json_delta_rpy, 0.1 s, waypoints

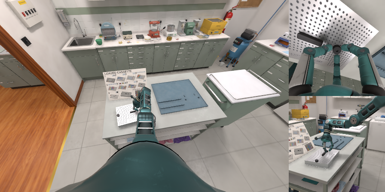R 575 56 59, 3 -9 -100, 28 -96 9, 29, tips 0 -23 152, 20 11 152, -20 11 152. Base. Camera 107 2 840, 63 2 -78, 3 -100 0

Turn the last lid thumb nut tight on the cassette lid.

{"arm": {"position": {"x": 0.0, "y": 0.0, "z": -2.0}, "rotation": {"roll": 1.1, "pitch": 0.4, "yaw": 16.9}, "grip": 0.21, "thumb": {"thumb_x": 0.0, "thumb_y": -0.5, "thumb_z": 0.0}, "index": {"index_x": 0.7, "index_y": 0.8, "index_z": 0.5}, "middle": {"middle_x": 0.5, "middle_y": 0.0, "middle_z": 0.0}}}
